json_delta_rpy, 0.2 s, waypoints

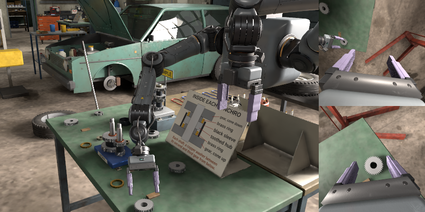R 617 61 72, 25 58 -77, 92 -40 0, 83. L 500 343 446, 0 0 -100, 0 100 0, 94. Base. Camera 1099 861 732, -53 -78 -34, -83 56 1

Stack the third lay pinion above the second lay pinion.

{"right": {"position": {"x": 2.4, "y": 6.1, "z": -9.1}, "rotation": {"roll": 0.2, "pitch": -0.4, "yaw": 2.8}}, "left": {"position": {"x": -0.2, "y": -0.4, "z": -0.1}, "rotation": {"roll": -0.1, "pitch": 0.0, "yaw": 0.0}}, "base": {"forward": 0.1, "left": 0.1, "turn_left": 0.0}}
